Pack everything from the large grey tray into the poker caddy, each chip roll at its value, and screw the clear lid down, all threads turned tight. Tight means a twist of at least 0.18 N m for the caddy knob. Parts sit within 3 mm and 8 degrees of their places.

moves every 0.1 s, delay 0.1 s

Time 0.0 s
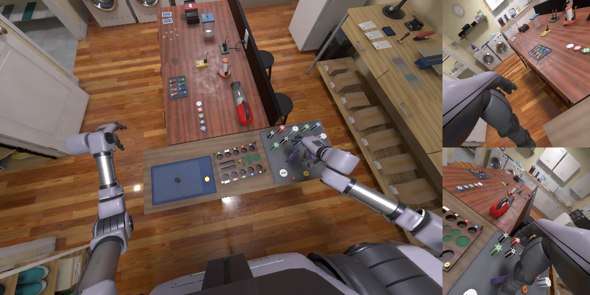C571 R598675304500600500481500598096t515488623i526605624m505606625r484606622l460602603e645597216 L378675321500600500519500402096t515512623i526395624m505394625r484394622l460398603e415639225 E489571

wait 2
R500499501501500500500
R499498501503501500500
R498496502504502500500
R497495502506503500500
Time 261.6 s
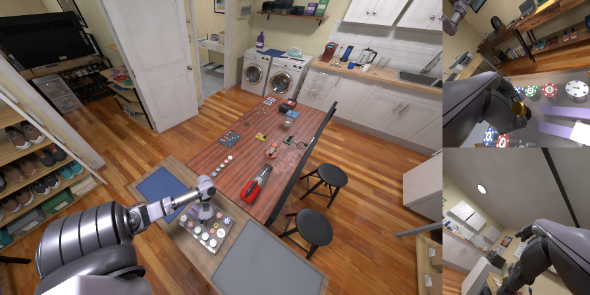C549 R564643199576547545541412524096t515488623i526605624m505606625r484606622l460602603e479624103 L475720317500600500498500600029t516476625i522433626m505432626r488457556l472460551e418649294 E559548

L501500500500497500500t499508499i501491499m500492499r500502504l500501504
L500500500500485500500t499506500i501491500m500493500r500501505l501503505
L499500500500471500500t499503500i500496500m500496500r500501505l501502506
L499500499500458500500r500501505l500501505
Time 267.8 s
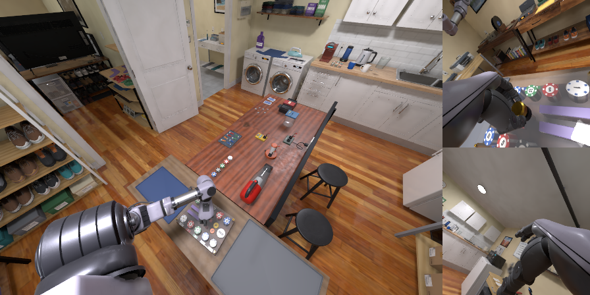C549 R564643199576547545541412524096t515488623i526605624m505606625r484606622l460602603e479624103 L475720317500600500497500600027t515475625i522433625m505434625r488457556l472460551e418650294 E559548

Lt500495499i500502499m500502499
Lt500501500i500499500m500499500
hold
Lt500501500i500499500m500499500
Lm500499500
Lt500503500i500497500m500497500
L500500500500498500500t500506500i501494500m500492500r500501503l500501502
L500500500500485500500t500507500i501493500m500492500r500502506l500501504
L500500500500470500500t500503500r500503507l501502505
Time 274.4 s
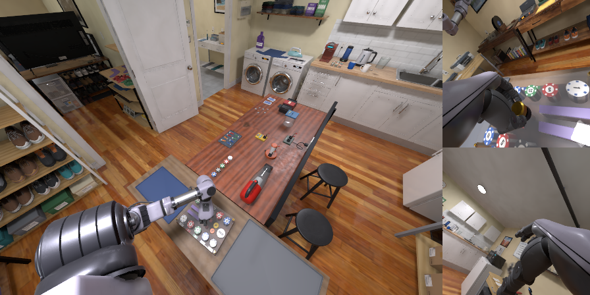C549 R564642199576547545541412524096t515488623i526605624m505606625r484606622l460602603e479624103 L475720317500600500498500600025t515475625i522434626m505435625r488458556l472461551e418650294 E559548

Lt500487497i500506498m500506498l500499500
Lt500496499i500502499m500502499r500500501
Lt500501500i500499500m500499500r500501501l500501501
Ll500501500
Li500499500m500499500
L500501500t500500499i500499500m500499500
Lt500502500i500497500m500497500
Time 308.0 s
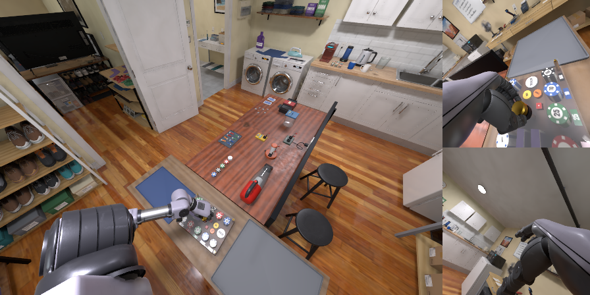C549 R564643199576547545541412524096t515488623i526605624m505606625r484606622l460602603e479624103 L475721318500600501402500518024t517474624i522434625m505437624r488457556l472461551e390636287 E559548

L500500498499516500500t500470489i499515495m500512495l500499500
L500500498499514500500
L500499497499512500500
L500499497499510501500
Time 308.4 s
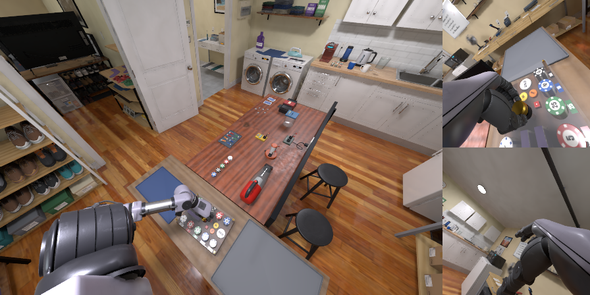C549 R564642199576547545541412524096t515488623i526605624m505606625r484606622l460602603e479624103 L475721318501600501407500538023t517474624i522434625m505438624r488457556l472460551e392636292 E559548

L500499497499507501500
L499499497499503500500t498471489
hold
hold
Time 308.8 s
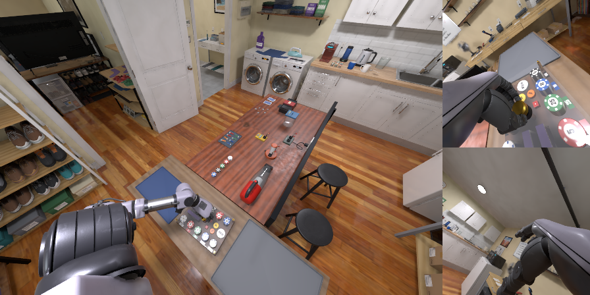C549 R564642199576547545541412524096t515488623i526605624m505606625r484606622l460602603e479624103 L475721318501600500410500544023t517474624i522434625m505438624r488457556l472460551e393636293 E559548

L500500497499508501500
L500500497499515501500
L500499497500519500500
L499499496500518500500
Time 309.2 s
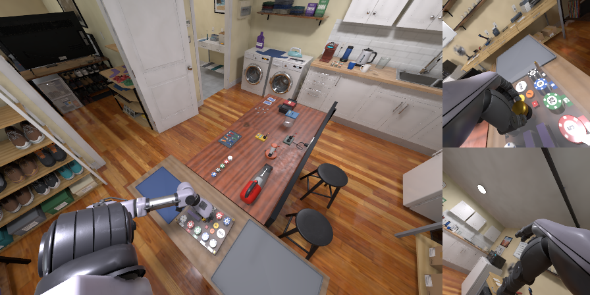C549 R564642199576547545541412524096t515488623i526605624m505606625r484606622l460602603e479624103 L475721318500600500416500555023t517474624i522434625m505438624r488457556l472460551e396637295 E559548

L499499496499513501500t497471489i499516495m500509496
hold
hold
hold
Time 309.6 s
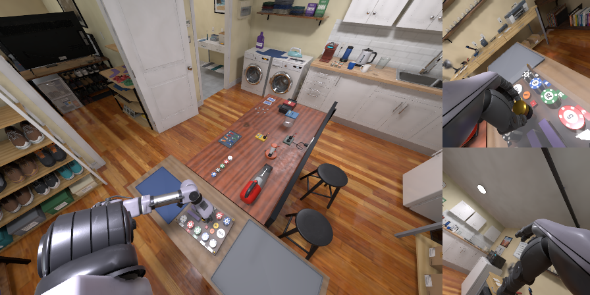C549 R564642199576547545541412524096t515488623i526605624m505606625r484606622l460602603e479624103 L475721318500600500425500566023t516474624i522433625m505439624r488457556l472460551e398639296 E559548

L498500496499511500500
L498500496499519500500
L498500496499516501500
hold
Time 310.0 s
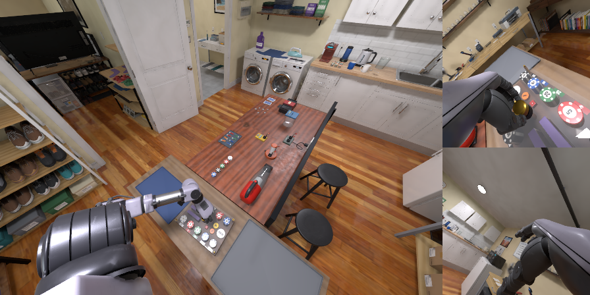C549 R564642199576547545541412524096t515488623i526605624m505606625r484606622l460602603e479624103 L476721318501600500436500577023t516474624i522433625m505439624r488457556l472460551e401641297 E559548

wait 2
Lt498485496i499509498m500504498
Lt500501500i500501500m500501500
Li500499500m500499500
hold
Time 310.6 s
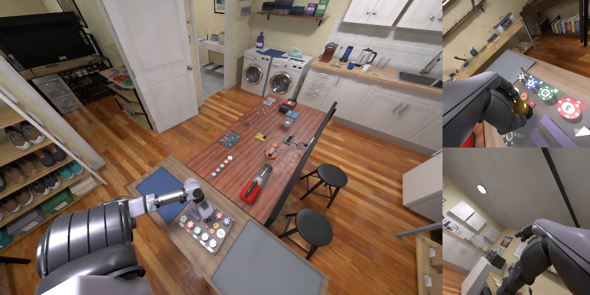C549 R564642199576547545541412524096t515488623i526605624m505606625r484606622l460602603e479624103 L476721318501600500437500578026t516476625i522432625m505439625r488457556l472460551e402641297 E559548

Lt500499500i500499500m500499500
Li500498500m500499500
Lt500503500i500495500m500495500
Lt499506499i501492500m500487500r500502505l500501504
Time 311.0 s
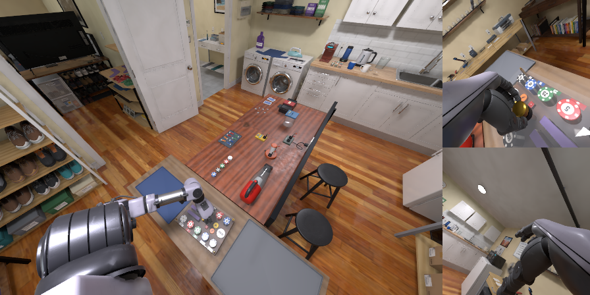C549 R564643199576547545541412524096t515488623i526605624m505606625r484606622l460602603e479624103 L475721317500600499438501578033t516479625i523428625m505433625r488457556l472460551e402641297 E559548

Lt499508499i501491500m500484499r500503506
L500498500t499505500i501495500m500490500r500502507l500501504
L500492500t500501500i500499500m500497500r500501505l500501504
L500483500m500501501r500500504l500501504
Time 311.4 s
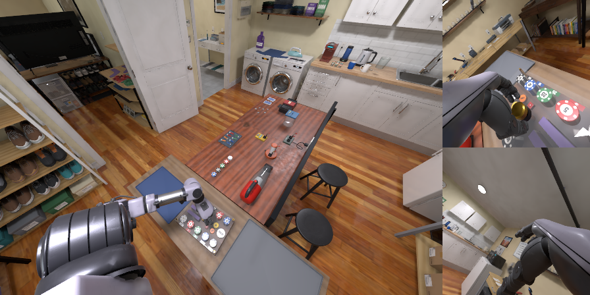C549 R564642199576547545541412524096t515488623i526605624m505606625r484606622l460602603e479624103 L475719317500600499438500578049t515485624i523422625m505421625r489460564l473461556e401640297 E559548

L499472497501500500500t500499500l500501503
L499463492m500501500l500501502
L497459480
L497461469
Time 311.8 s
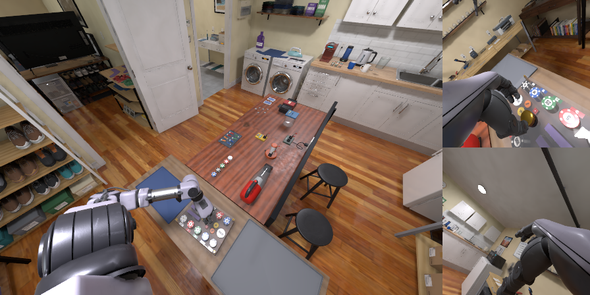C549 R564643199576547545541412524096t515488623i526605624m505606625r484606622l460602603e479624103 L475706313500600501438499578047t515484624i523422625m505422625r489460566l473462559e392630304 E559548

L496465463
L497469465
L497476473
L498484481
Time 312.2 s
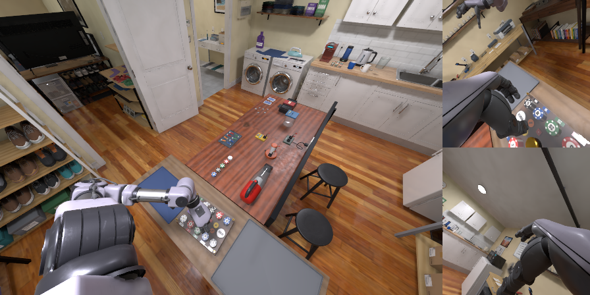C549 R564643199576547545541412524096t515488623i526605624m505606625r484606622l460602603e479624103 L473693300500600501438499578046t515484624i523422625m505423625r489460566l473462559e385620306 E559548

L499492490
L500497496499500500500
hold
hold
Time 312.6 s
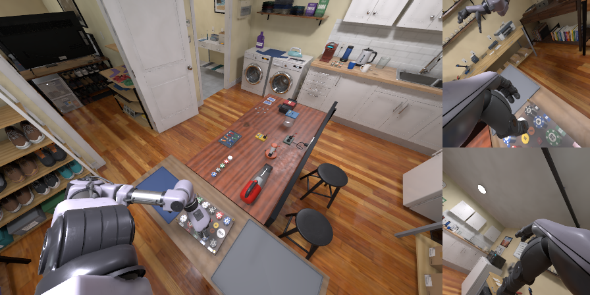C549 R564642199576547545541412524096t515488623i526605624m505606625r484606622l460602603e479624103 L473691297500600500438500578046t515484624i523422625m505423625r489460566l473462559e384618306 E559548

hold
hold
hold
hold
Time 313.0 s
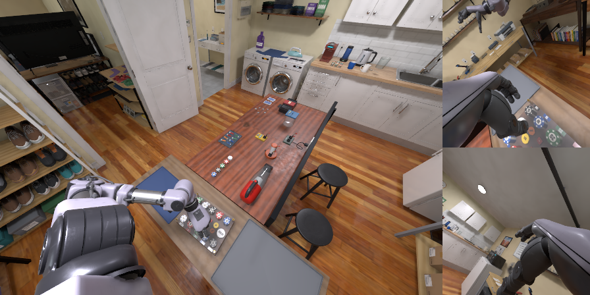C549 R564642199576547545541412524096t515488623i526605624m505606625r484606622l460602603e479624103 L473691297500600500438500578046t515484624i523422625m505423625r489460566l473462559e384618306 E559548

hold
hold
hold
hold
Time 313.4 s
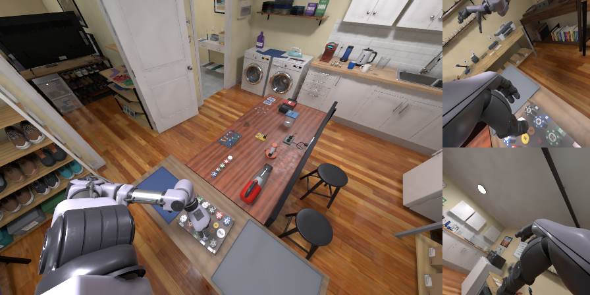C549 R564642199576547545541412524096t515488623i526605624m505606625r484606622l460602603e479624103 L473691297500600500438500578046t515484624i523422625m505423625r489460566l473462559e384618306 E559548

done
